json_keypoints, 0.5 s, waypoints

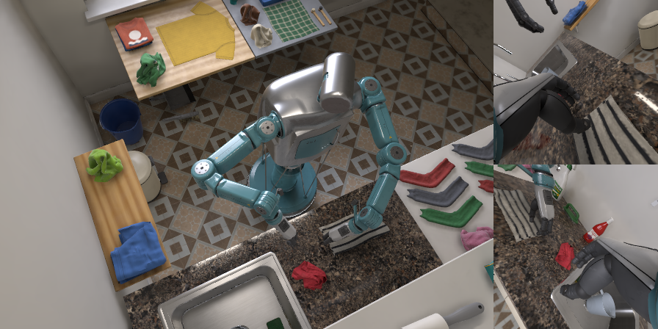R 456 -334 1102, 0 0 -100, 93 37 0, 51, tips 15 14 124, 21 80 126, 4 80 125. L 529 -123 975, 0 0 -100, -3 100 0, 46, tips 15 -16 124, 21 -78 125, 4 -78 125. Base. Camera 683 -642 2539, -35 19 -92, 41 91 3
{"right": {"points": [456.1, -334.3, 1221.9, 422.7, -347.6, 1101.9, 489.1, -321.3, 1101.8], "thumb": [15.2, 13.6, 124.2], "index": [20.7, 79.9, 125.6], "middle": [4.1, 80.2, 125.1]}, "left": {"points": [530.0, -123.7, 1095.1, 528.6, -90.2, 975.2, 530.4, -156.6, 975.1], "thumb": [15.4, -16.4, 124.1], "index": [21.4, -77.8, 125.3], "middle": [4.2, -77.6, 125.0]}, "base": [0.0, 0.0, 0.000]}

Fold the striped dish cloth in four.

{"right": {"points": [455.0, -337.0, 1222.8, 421.7, -350.7, 1102.9, 488.1, -323.8, 1102.8], "thumb": [15.3, 13.3, 124.2], "index": [20.6, 80.2, 125.6]}, "left": {"points": [528.6, -126.6, 1044.1, 529.1, -93.2, 924.1, 529.0, -159.8, 924.0], "thumb": [15.5, -16.1, 124.1], "index": [21.4, -78.1, 125.2], "middle": [4.2, -77.7, 125.0]}, "base": [0.1, -0.1, 0.000]}
